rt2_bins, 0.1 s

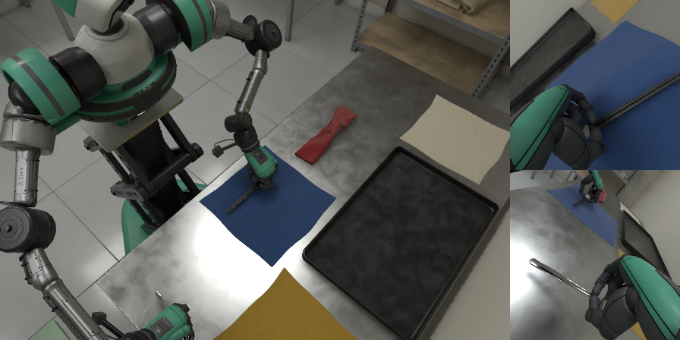R 530 -302 45, 1 17 -98, -1 98 17, 0, tips 18 37 107, 19 52 108, 6 44 64, -10 42 58, -21 41 52. L 385 146 7, 0 -2 -100, -100 2 0, 2, tips 18 -34 106, 19 -57 108, 6 -45 65, -10 -42 58, -22 -41 52. Base. Camera 828 -349 1042, -39 42 -82, 73 68 0

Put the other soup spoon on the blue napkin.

0 128 128 128 128 128 128 255 128 128 128 128 128 128 128 128 128 128 128 128 128 128 128 128 128 126 128 128 128 254 128 128 128 128 128 128 128 128 128 128 128 128 128 128 128 128 128 128
